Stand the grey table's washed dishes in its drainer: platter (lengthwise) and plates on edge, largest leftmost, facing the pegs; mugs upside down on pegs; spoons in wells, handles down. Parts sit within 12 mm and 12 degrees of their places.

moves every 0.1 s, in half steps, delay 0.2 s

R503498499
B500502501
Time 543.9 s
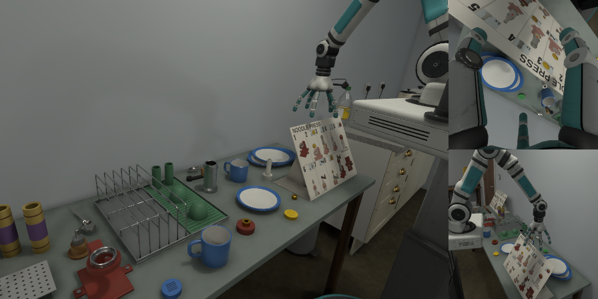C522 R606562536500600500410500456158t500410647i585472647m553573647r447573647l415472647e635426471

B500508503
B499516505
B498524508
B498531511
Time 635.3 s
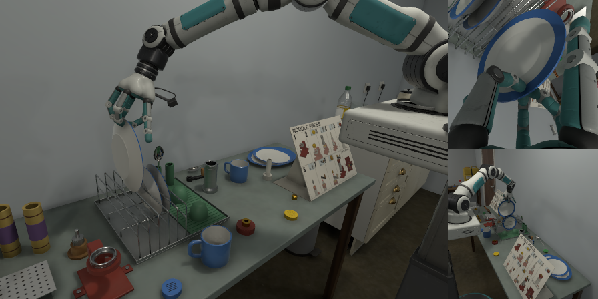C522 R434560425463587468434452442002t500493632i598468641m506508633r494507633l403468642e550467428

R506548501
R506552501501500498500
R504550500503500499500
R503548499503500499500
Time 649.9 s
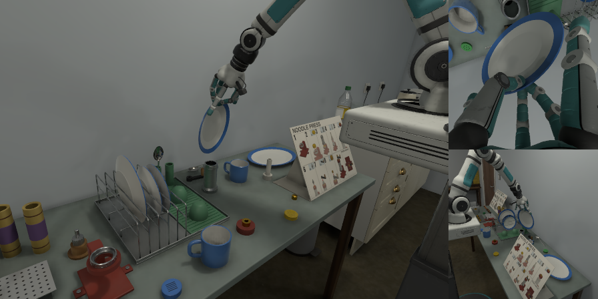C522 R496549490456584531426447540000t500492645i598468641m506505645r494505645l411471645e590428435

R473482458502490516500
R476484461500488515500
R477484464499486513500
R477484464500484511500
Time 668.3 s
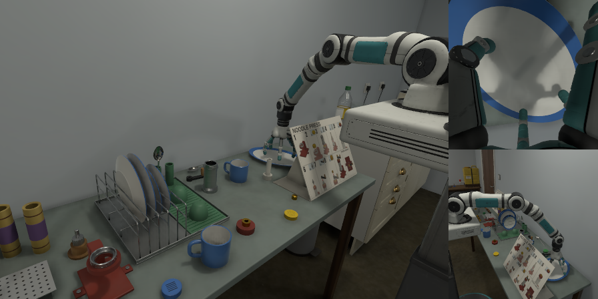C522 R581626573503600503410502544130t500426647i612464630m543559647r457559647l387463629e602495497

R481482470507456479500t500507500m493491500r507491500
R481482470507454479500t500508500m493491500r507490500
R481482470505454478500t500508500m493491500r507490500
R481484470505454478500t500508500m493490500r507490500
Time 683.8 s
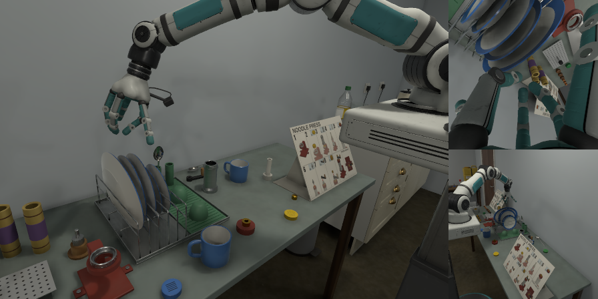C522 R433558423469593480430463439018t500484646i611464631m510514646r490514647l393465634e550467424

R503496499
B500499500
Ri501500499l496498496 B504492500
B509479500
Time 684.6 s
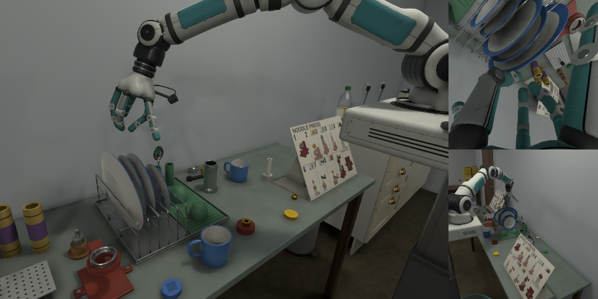C522 R438558433469593480430464439018t500483646i611464631m510513646r490514647l389464631e556467437

B518457500
B513469500
B507483500
hold
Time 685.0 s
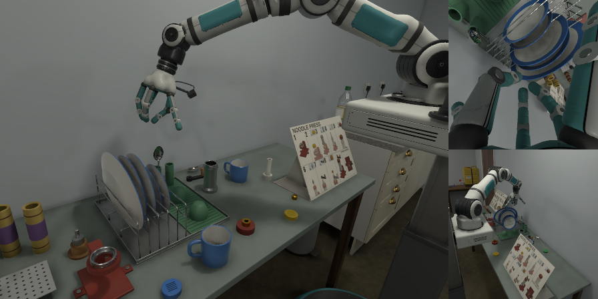C522 R448558454469593480430463439018t500483646i613463629m510513646r490514647l389464631e564467455

hold
hold
hold
hold
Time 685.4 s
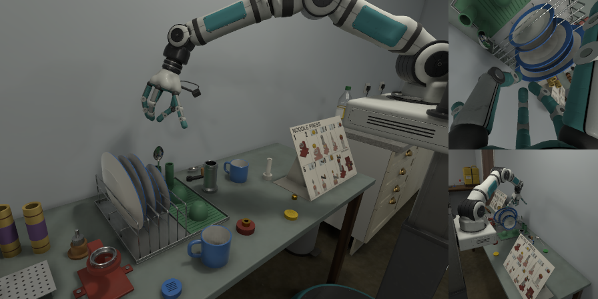C522 R449558454469593480430464439018t500483646i613463629m510513646r490514647l389464631e565468456

hold
hold
hold
R510506511501508498500
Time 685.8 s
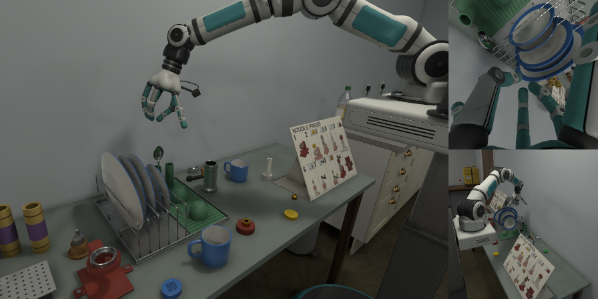C522 R449558456469593480430463439018t500483646i613463629m510513646r490514647l389464631e565467456

R516514529499516497500
R526528551500528496500
R538542569501540492500
R547554586500550491500
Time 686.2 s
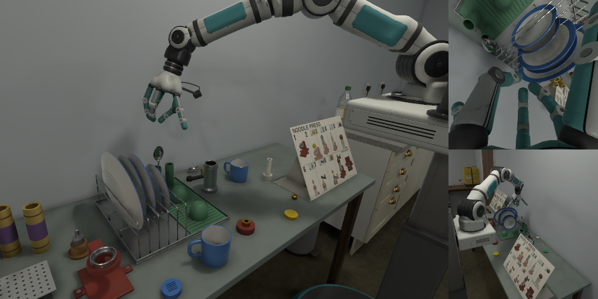C522 R451560460469593482424464445018t500483646i613463629m510513646r490514647l389464631e566466458

R552560597500556491500
R556564601501558492500
R557564599501558492500
R559564600501558494500
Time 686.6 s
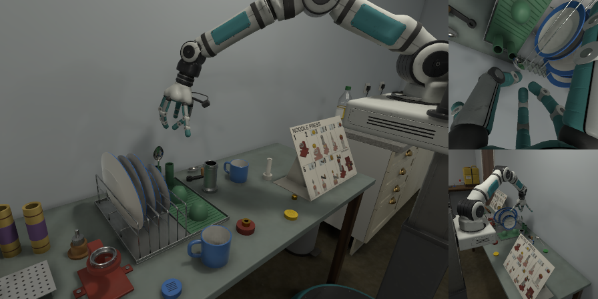C522 R460573479471595494407470478018t500483646i613463629m510513646r490514647l389464631e568465464

R561564601502558496500
R564564598501556498500
R563562595501556498500
R565562596501556498500
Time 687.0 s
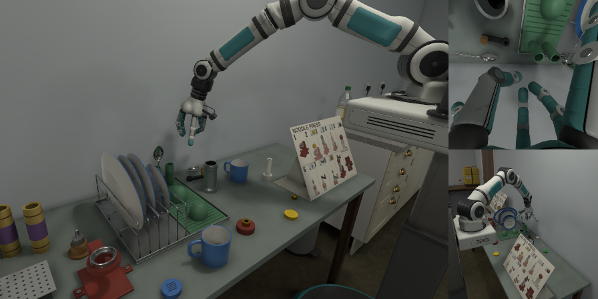C522 R473588501475597506405474520018t500483646i613463629m510513646r490514647l389464631e569468473

R566562594500556500500
R559554585501550503500
R550546570502544501500
R537532549500532500500
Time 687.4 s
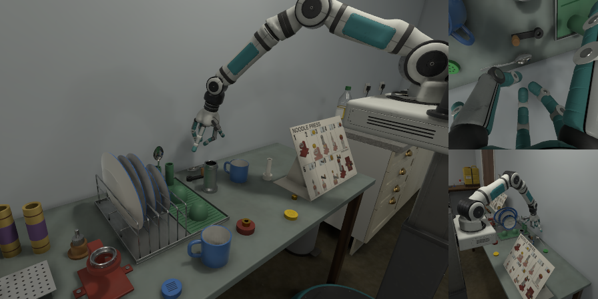C522 R486602522480597515421475556018t500483646i613463629m510513646r490514647l389464631e570474482

R525520533500520500500
R514508517502510501500
hold
hold
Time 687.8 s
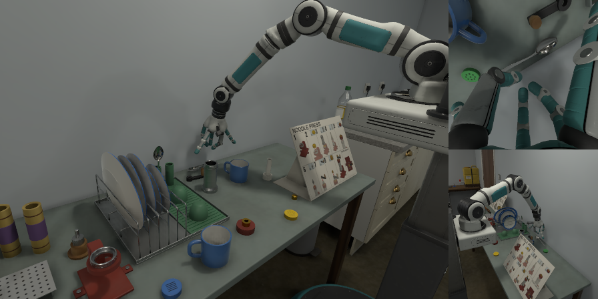C522 R493609532483597519435474571018t500483646i613463629m510513646r490514647l389464631e570478486

hold
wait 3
R501498498
hold
hold
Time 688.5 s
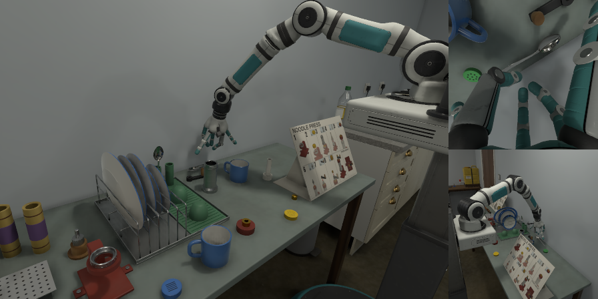C522 R493609532483597520435474572018t500483646i613463629m510513646r490514647l389464631e570478486

hold
R489520500
R475546498497502501500
R466570494
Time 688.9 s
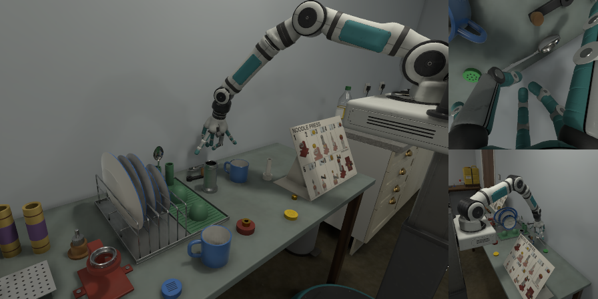C522 R492610532483597520435474572018t500483646i613463629m510513646r490514647l389464631e569480486

R462576492
R473564497
R486546503
R493534506
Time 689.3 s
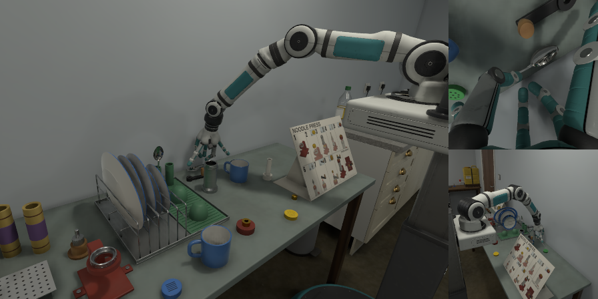C522 R484626531483597519436475573018t500483646i613463629m510513646r490514647l389464631e566499485

R496530505
R498522504
R501514503
R501506503
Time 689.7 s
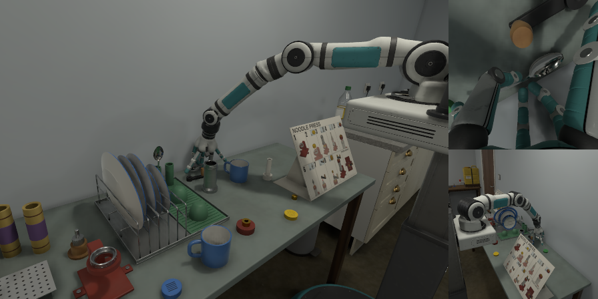C522 R483633532483597519436475572018t500483646i613463629m510513646r490514647l389464631e566509485

hold
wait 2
Rt500503500m498498500r502497500
Rt500504500m497496500r503496500
Rt500504500r503496500
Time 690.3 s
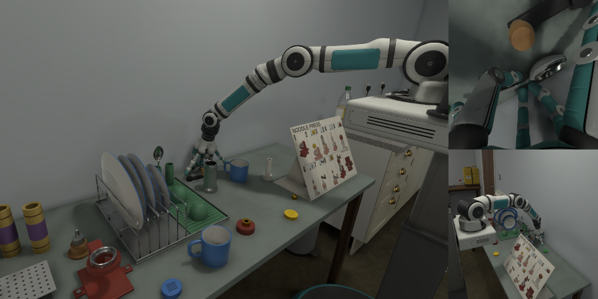C522 R482634533483597519436475572017t500484646i613463629m510513646r490513647l389464631e566510485

Rt500504500m497496500r503496500
Rt500504500m497496500r503496500
Rt500504501m497496500r504495500
Rt500499500m498498499r505494501
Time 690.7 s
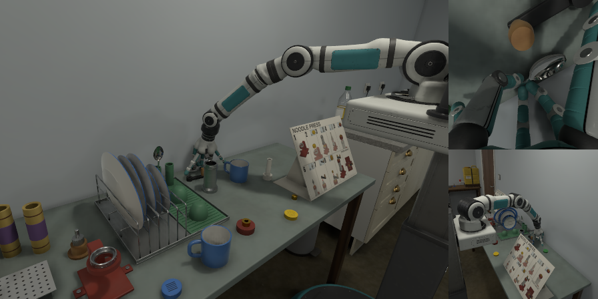C522 R482634533483597519436474572007t500489647i613463629m507509647r493509647l389464631e566510485

Rt500502498i499500501m498497497r503497497l499500499
Rt500506496i497501503m496495496r504495495l501501501
Rt500508496i493502506m495495496r504495494l505502505
R505498498500504500500i492503507m495495497r505495495l507502506
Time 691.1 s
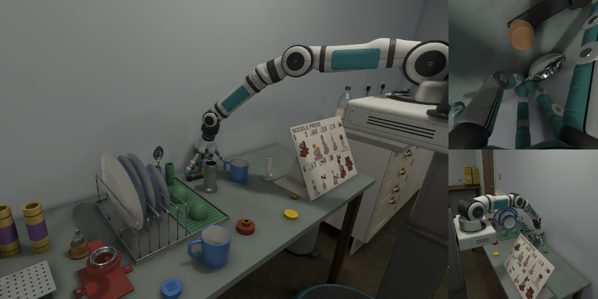C522 R482634533483597519436475572005t500489647i612463629m507508647r494507648l390464632e566510485

R512498499500508500500l507502505
R518496499498514499500i494502505l506502504
R527498499495520496500i494502505m495494496l504501503
R529498498493524495500i494502504l506502504
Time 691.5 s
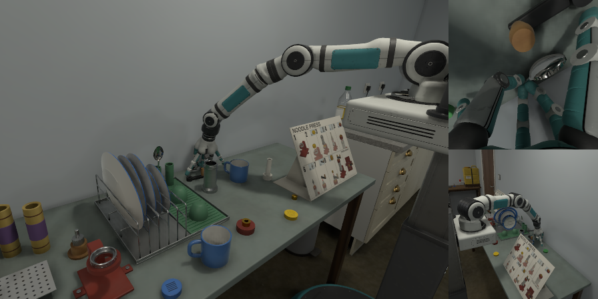C522 R484634532484597519440475576004t500490646i605466636m506508647r494507647l398467638e566509485

R532498497493526495500
R532498497493526495500l503501502
R531498498493526497500i496501502l503501501
R531498498493526497500i495501503l502501501
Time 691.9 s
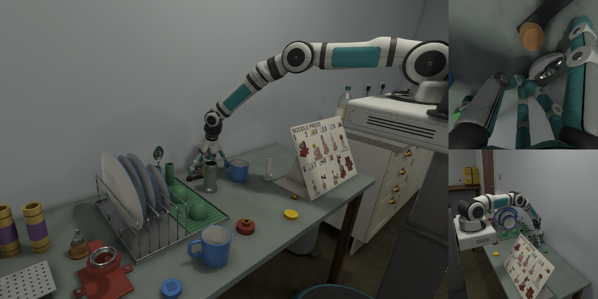C522 R490634532491598517455481587004t500490646i598468641m507507647r494507647l403468642e566506486

R532498497493526497500
R528498497495522498500i496501502l504501502
R522498499496516498500
R515498500496510498500
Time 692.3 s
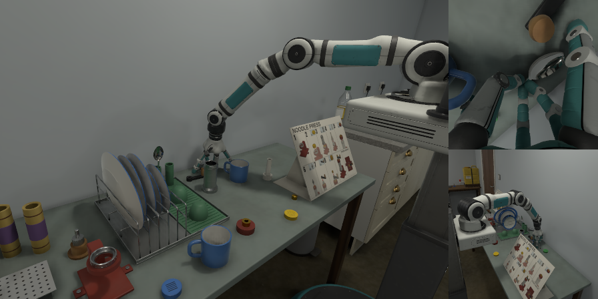C522 R496634531496599513471486595004t500490646i594469643m507507647r494507647l406469643e567504488

Ri498501501m495495496l503501501
R503498499500502500500
hold
hold
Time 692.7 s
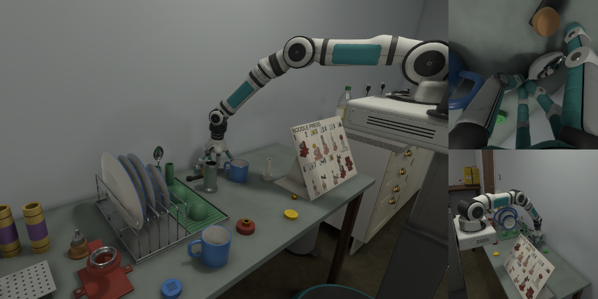C522 R498634531497599512476488596004t500490646i591470644m507507647r494507647l410471645e567503488

Rt500503498m498498498r502497498
Rt500500499i501500500m500499500r500499500
Rt500499500m500501500r500501500
Rm500501500r500501500
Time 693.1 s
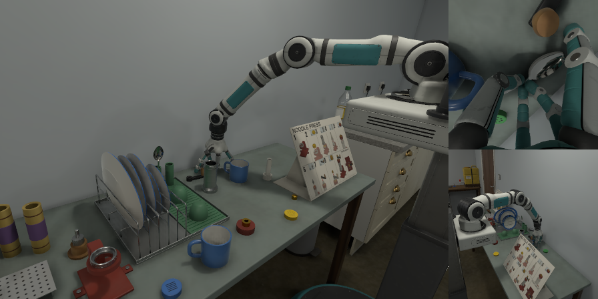C522 R498634531497599512476488596005t500489646i591470645m507508647r494508647l411471645e567503488

Rt500499500i499500500m500501500r499501500
Rt500499500i499500500m501501500
Rt500495500i501499499m503504500r497504500l498499499
Rt500495500i512496493r497505499l489496494
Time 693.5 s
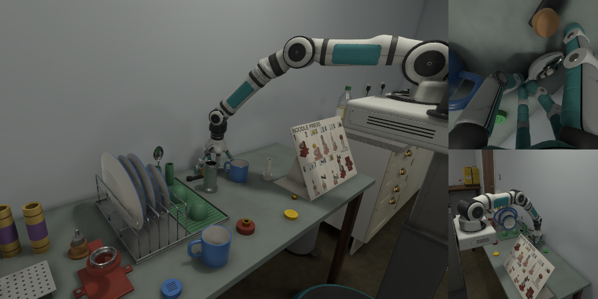C522 R498634531497599512476488596008t500488647i591470645m508509647r493509648l411471645e567503488

Ri516495490m502504500l484495491
Ri516495489l485495490
Ri511497491l488497491
Ri505498495l493498493
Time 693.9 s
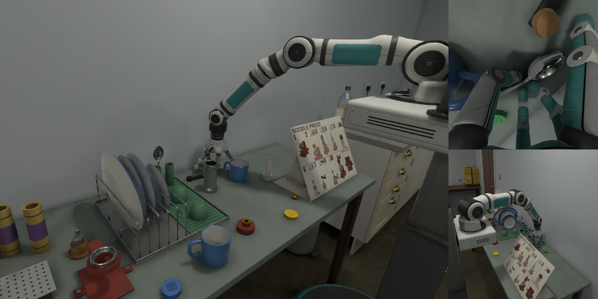C522 R498634531497599512476488596018t500483647i605466636m510513647r490514647l395466636e567503488

R503494499i504499496l492498493
R503486499
R504474500i504499497l494498494
R506462501498500499500l498499497
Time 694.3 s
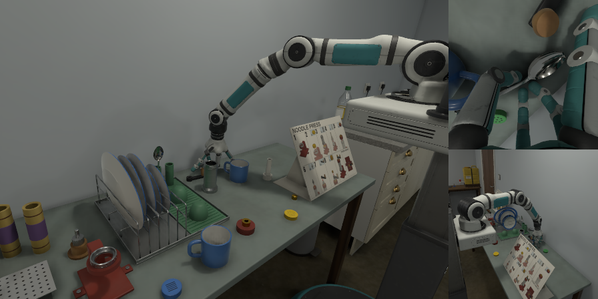C522 R498633531497599512476488596019t500483647i608465634m511514647r490514647l390464632e567502488

R513450501495500496500i504499496
R522436505492500492500i503499497
R530432507491500490500l498499498
R535436504490500489500l498499498
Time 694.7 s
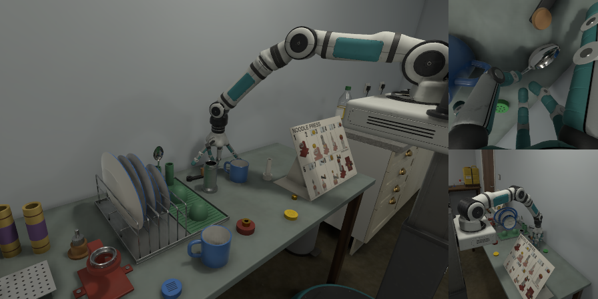C522 R500623531500600509476491597019t500483647i612464630m511514647r490514647l391465633e568493489

R533448499491500490500
R526464496492500492500l496499496
R518480495496500494500
hold
